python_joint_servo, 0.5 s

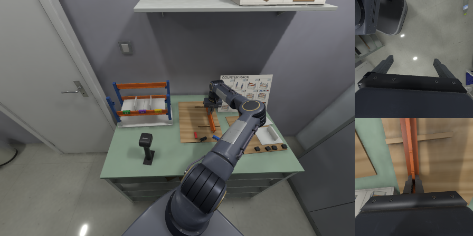R joints -95 -60 -115 58 -69 76 11, 341 -694 40, 0 1 -100, 69 73 0, 6. L joints 43 -29 -22 123 -21 67 -39, 90 440 253, 0 0 -100, -34 94 0, 110. Torso joints 414. Base. Head -45 48. Camera 26 -58 743, 47 -47 -75, -71 -71 0
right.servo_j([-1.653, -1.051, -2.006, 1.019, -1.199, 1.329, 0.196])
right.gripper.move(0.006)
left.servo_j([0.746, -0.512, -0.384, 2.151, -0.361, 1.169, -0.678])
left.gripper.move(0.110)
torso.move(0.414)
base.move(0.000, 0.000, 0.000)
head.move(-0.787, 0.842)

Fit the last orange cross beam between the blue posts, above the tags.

right.servo_j([-1.527, -0.878, -1.905, 1.276, -1.161, 1.262, 0.299])
right.gripper.move(0.000)
left.servo_j([0.746, -0.511, -0.386, 2.151, -0.361, 1.168, -0.679])
head.move(-0.784, 0.842)
